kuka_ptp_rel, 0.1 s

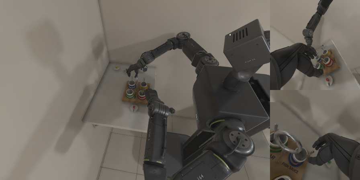R joints 89 76 -99 119 52 -54 59, 511 -306 122, 6 4 -100, 100 -2 6, 33, tips 12 17 105, 18 62 105, 4 62 105, -11 62 103, -23 63 92. L joints 85 45 -85 137 66 -38 23, 356 -38 219, 13 -35 -93, -18 91 -37, 45, tips 13 -11 104, 18 -68 105, 3 -68 106, -10 -68 102, -23 -70 91. Torso joints 748. Camera 387 398 804, 9 -64 -77, -99 -15 1

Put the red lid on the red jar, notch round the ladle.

R: PTP_REL {A1 1.33, A2 1.31, A3 1.47, A4 2.78, A5 -0.80, A6 -1.25, A7 -1.21}
R: GRIP(32.9)
L: PTP_REL {A1 -4.09, A2 -2.83, A3 0.81, A4 -2.67, A5 -6.60, A6 -2.93, A7 6.50}
L: GRIP(44.9)
